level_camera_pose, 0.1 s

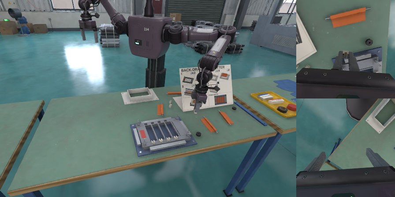R -393 237 1105, 0 100 0, 87 0 -50, 110. L 303 539 732, -3 100 -6, -6 -6 -100, 15. Base. Camera 1449, 2 54 84, 100 -3 0
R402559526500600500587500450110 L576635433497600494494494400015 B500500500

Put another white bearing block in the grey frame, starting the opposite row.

L566634431495599491479490403000
